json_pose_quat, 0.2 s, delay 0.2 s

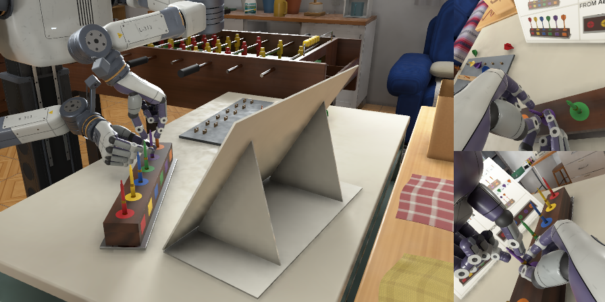R 452 -54 73, 77 58 -27, 60 -80 0, 0, tips 15 37 124, 16 55 125, 6 45 64, -10 42 57, -22 41 53. L 454 -49 109, 1 0 -100, -58 -81 0, 4, tips 15 -33 124, 15 -60 126, 7 -43 74, -10 -40 66, -22 -39 59. Base. Camera 1149 -628 448, -58 71 -40, 77 63 0
{"right": {"position": [0.452, -0.054, 0.073], "rotation": [0.193, -0.757, -0.252, -0.570], "gripper": 0.000, "thumb": [0.015, 0.037, 0.124], "index": [0.016, 0.055, 0.125], "middle": [0.006, 0.045, 0.064], "ring": [-0.010, 0.042, 0.057], "little": [-0.022, 0.041, 0.053]}, "left": {"position": [0.454, -0.049, 0.109], "rotation": [0.000, -0.952, 0.307, -0.003], "gripper": 0.004, "thumb": [0.015, -0.033, 0.124], "index": [0.015, -0.060, 0.126], "middle": [0.007, -0.043, 0.074], "ring": [-0.010, -0.040, 0.066], "little": [-0.022, -0.039, 0.059]}, "base": [0.000, 0.000, 0.000]}

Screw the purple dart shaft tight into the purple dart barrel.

{"right": {"thumb": [0.016, 0.045, 0.122], "index": [0.017, 0.048, 0.123], "ring": [-0.011, 0.041, 0.058], "little": [-0.021, 0.041, 0.053]}, "left": {"gripper": 0.000, "thumb": [0.015, -0.040, 0.124], "index": [0.017, -0.051, 0.125], "middle": [0.006, -0.043, 0.074]}}
